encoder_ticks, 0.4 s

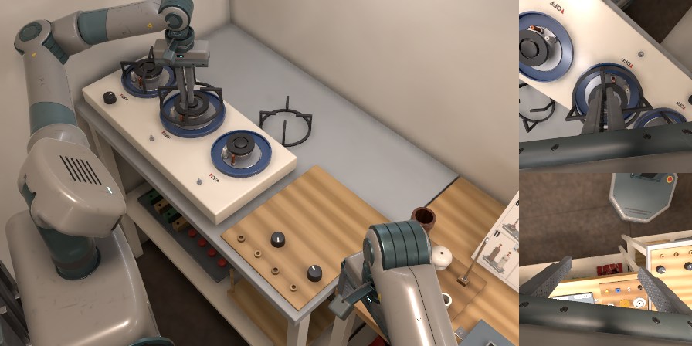R joints 125 54 -92 123 -58 100 -108, 432 -261 274, 0 0 -100, 0 100 0, 128. L joints 135 87 -118 116 -80 105 -89, 418 532 157, 0 0 -100, -88 48 0, 6. Torso joints 646. Base. Camera 108 -522 1135, 28 58 -77, 90 -44 0
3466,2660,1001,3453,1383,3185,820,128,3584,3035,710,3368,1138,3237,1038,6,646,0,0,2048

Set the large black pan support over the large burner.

3465,2661,1000,3453,1383,3185,820,128,3549,3049,698,3383,1106,3199,1034,0,646,0,0,2048
